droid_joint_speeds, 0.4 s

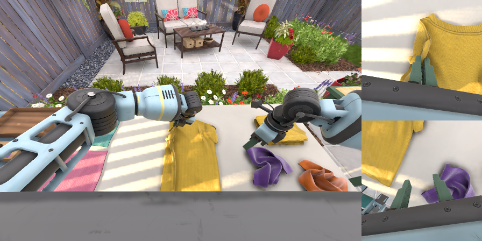R joints 99 68 -87 125 -92 78 16, 390 -271 934, 1 18 -98, 65 -75 -13, 46. L joints 101 -1 -106 66 -111 86 69, 550 25 840, 20 32 -92, -1 -94 -33, 4. Torso joints 454. Base. Head 0 52. Camera 160 0 1363, 62 0 -78, 0 -100 0

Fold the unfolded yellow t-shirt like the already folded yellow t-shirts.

[0.00, 0.00, 0.00, 0.00, 0.00, 0.00, 0.00, 0.58, -0.14, -0.43, -0.16, -0.57, -0.08, 0.12, -0.05, 0.95, 0.000, 0.000, 0.000, 0.000, 0.00, 0.00]
